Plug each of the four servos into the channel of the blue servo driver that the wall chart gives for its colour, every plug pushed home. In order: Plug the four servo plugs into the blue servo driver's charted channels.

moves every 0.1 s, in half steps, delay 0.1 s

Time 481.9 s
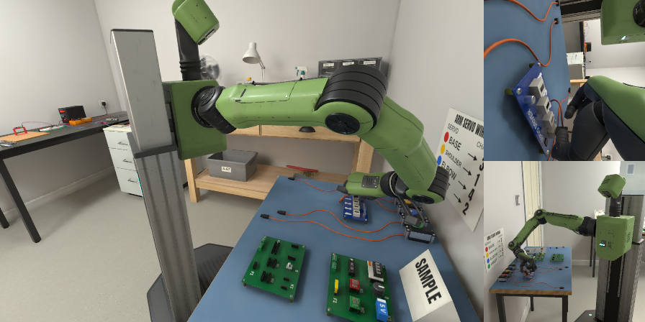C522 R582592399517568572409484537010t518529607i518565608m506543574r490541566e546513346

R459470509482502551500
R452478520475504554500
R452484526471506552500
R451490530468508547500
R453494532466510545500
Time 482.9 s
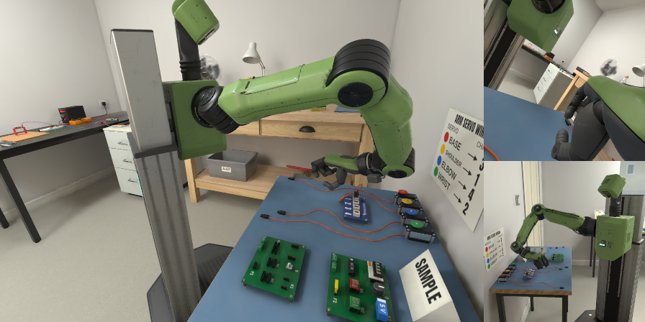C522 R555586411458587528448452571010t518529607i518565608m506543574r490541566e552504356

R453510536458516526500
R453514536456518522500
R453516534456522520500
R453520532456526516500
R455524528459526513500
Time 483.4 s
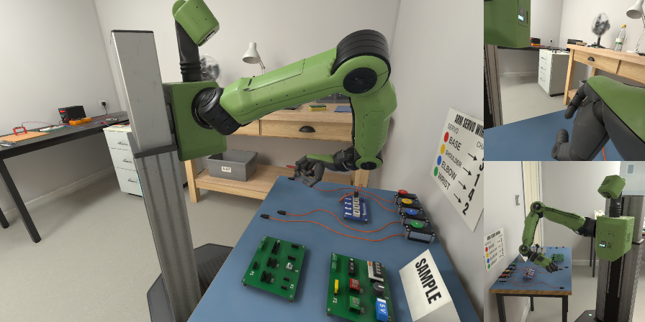C522 R542590419441581502471477593010t518529607i518565608m506543574r490541566e555500364

R466522521469522507500
R479518512480516502500
R492510505490510499500
R498504502
hold
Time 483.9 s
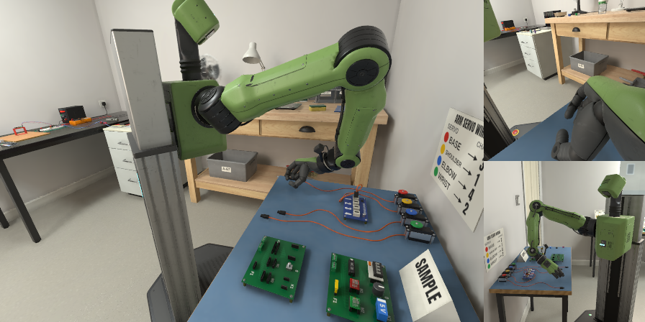C522 R535594423437578494486496599010t518529607i518565608m506543574r490541566e557499367

hold
B500500499
B500500492
B500500480
B500500464
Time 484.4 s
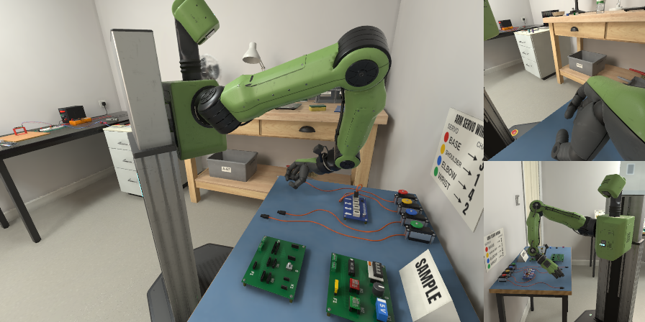C522 R535594421437578496489496599010t518529607i518565608m506543574r490541566e555499364

B500500451
B500500440
B500500432
B500500427
B500500426
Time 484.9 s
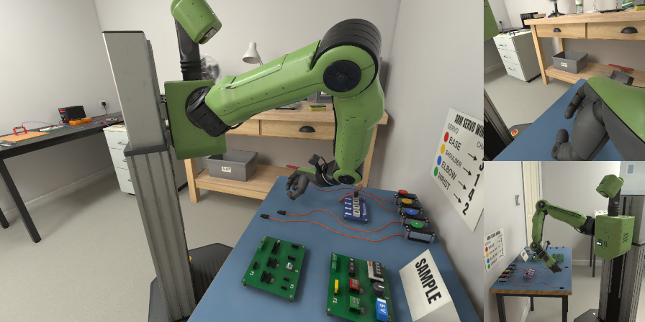C522 R530594402438578510511496599010t518529607i518565608m506543574r490541566e537499342

R500500500500500502500 B500500427
B500500432
R500500500500500500500 B500500440
B500500451
B500500464
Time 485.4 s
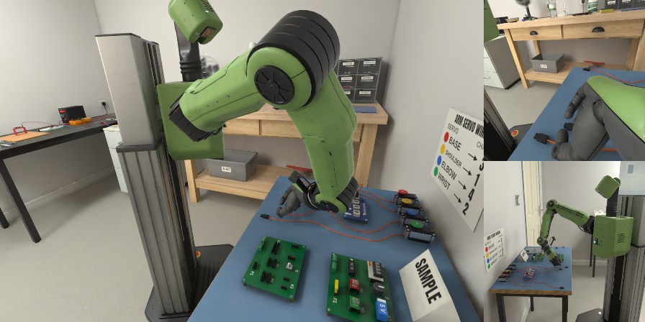C522 R521594384442577525534496594010t518529607i518565608m506543574r490541566e513499324

B500500478
hold
hold
hold
hold
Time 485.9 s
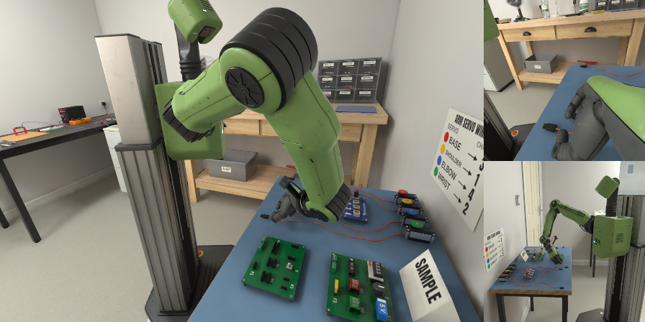C522 R519594381443577527538496592010t518529607i518565608m506543574r490541566e509499321

hold
R494512510493494494500
R484522518489488490500
R479526525490494489500
R478528524493506490500
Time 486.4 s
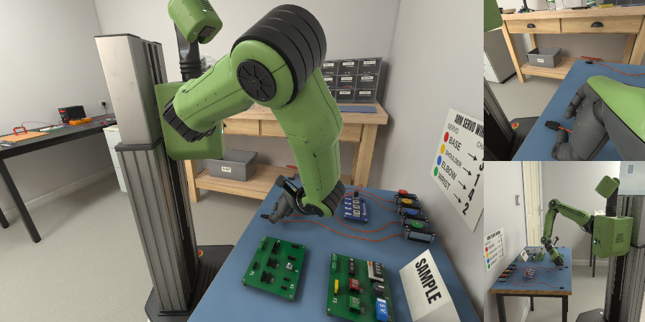C522 R516598384446582519533500594010t518529607i518565608m506543574r490541566e512498324

R482524517497510493500
R487518510497510495500
R494512507
R495510503499504498500t499504500i500496500
R494510501t499505500i500495500
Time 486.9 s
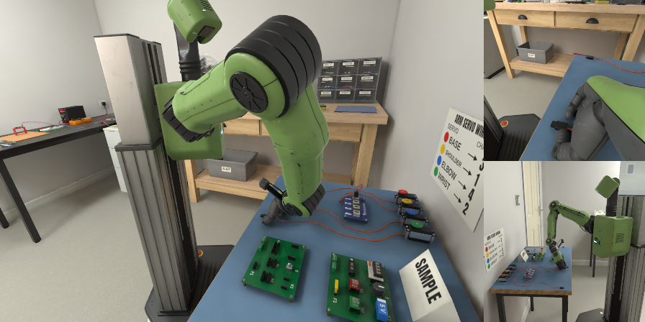C522 R514602387452585522540499592009t518530607i518564608m506543574r490539563e510502321

R496506500
Ri501495500
Ri501495500
Rt500503500i501495500
Rt500501500i500499500
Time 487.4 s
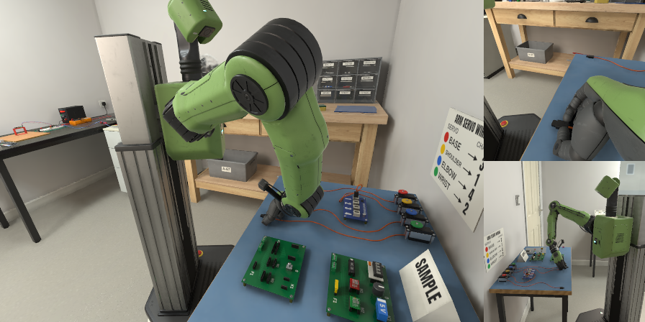C522 R513603387452585521540500592003t518533606i519557608m506543574r490541566e510502321

Rt500503499i500497498m500500499r500500499
Rt500507496i501493495m500500497r500500497
Rt501510495i502490494
Rm500500497r500500497
R499496498501498502500t501510495i502489494m500500497r500500497
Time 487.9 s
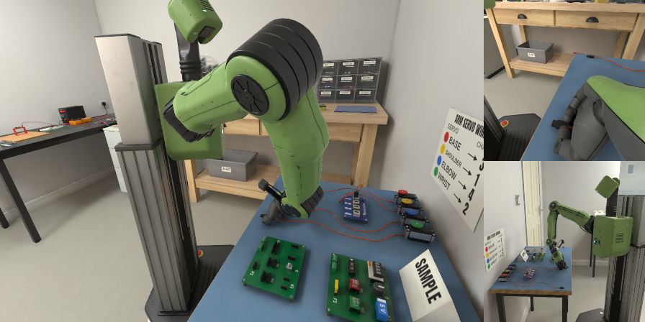C522 R513603387451585521540500592002t518534606i519557607m506543571r490541563e510502321

R500488500502494504500m500500497
R504478498503494507500t500508496i501491495m500500497r500501497
R509468496505496511500t500505498i501494497m500500497r500501497
R516460492507496510500t500504498m500500497
R524454491505496506500m500500497r500501497
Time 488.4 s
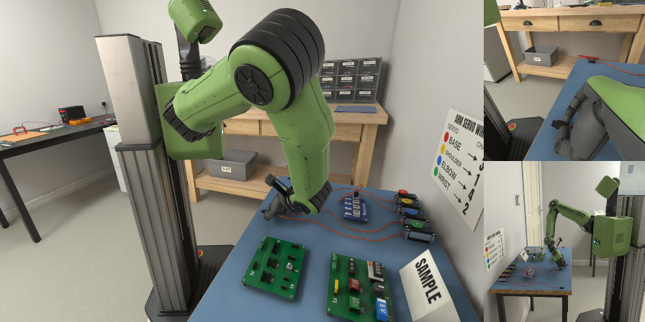C522 R515596386445580522536499593002t518534606i518557608m507544566r490542558e511498323

R530458488m500500497
R531466485m500501498
R520482491r500501499
R507494497m500501499
hold
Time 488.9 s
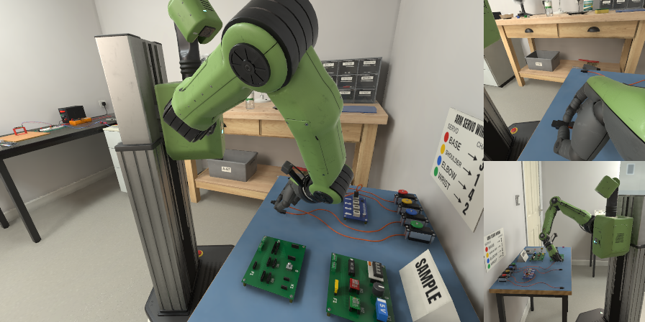C522 R520589383444580522535498594002t518534606i518557608m507545563r490543555e509493324

hold
hold
B500500507
B500500521
B500500538
R501500502 B500500551
